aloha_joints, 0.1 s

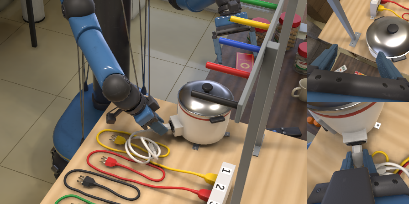R joints -12 40 44 37 -82 -88, 624 37 50, -7 60 -80, 99 10 -1, 27. L joints 11 1 131 7 -86 147, 540 282 218, 72 3 -70, -27 -91 -31, 94. Torso joints 638. Camera 1685 -262 1094, -73 19 -65, 21 98 4
[0.198, 0.020, 2.279, 0.115, -1.506, 2.567, 1.00, -0.210, 0.694, 0.775, 0.651, -1.436, -1.540, 0.28, 0.638]

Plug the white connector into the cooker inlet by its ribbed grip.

[0.198, 0.019, 2.280, 0.116, -1.506, 2.567, 1.00, -0.219, 0.697, 0.768, 0.652, -1.429, -1.535, 0.00, 0.638]
